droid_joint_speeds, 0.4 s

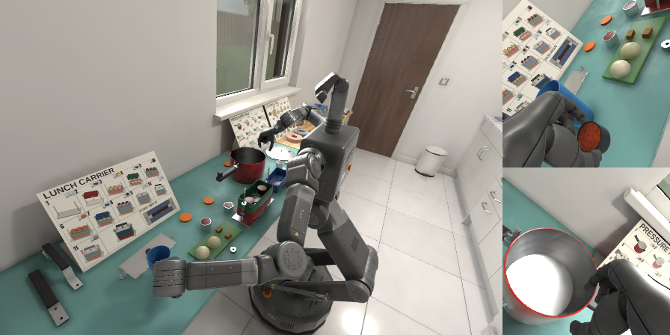R joints 95 46 -82 140 -121 96 -90, 376 -127 195, 0 0 -100, 100 0 0, 31, tips 14 15 125, 15 78 126, 6 44 74, -10 40 66, -21 39 60. L joints -32 58 68 69 93 -96 -77, 198 687 87, 0 0 -100, -85 53 0, 24, tips 15 -19 124, 15 -74 125, 6 -44 66, -10 -40 59, -21 -40 54. Torso joints 258. Base. Camera -168 934 764, 43 -74 -51, -83 -55 9

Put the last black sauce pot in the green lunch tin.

[0.00, 0.00, 0.00, 0.00, 0.00, 0.00, 0.00, 0.68, 0.000, 0.000, 0.000, 0.000, 0.000, 0.000, 0.000, 0.000, 0.000, 0.000, 0.000, 0.000, 0.000, 0.000, 0.000, -0.20, 0.19, 0.26, 0.17, 0.23, -0.30, 0.05, 0.90, 0.000, 0.000, 0.000, 0.000, 0.000, 0.000, 0.000, -0.001, -0.004, -0.002, -0.003, -0.003, -0.001, -0.002, -0.004, 0.001, 0.000, 0.000, 0.000]
